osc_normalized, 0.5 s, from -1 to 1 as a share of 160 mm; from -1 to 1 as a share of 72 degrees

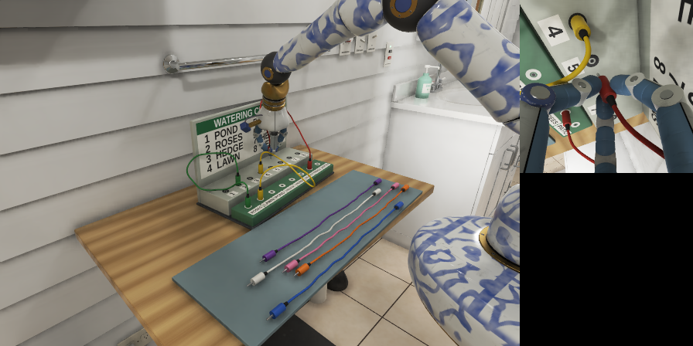R 670 111 115, 32 -16 -93, 83 -44 36, 9, tips 0 -14 146, 11 6 146, -10 4 146. Base. Camera -53 631 446, 76 -50 -42, -56 -83 -1

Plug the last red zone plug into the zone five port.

[0.000, 0.000, 0.000, 0.000, 0.000, 0.000, 1.00, 0.000, 0.000, 0.000, 0.000, 0.000, 0.000, 0.000, 0.000, 0.000, 0.000, 0.000, 0.000]
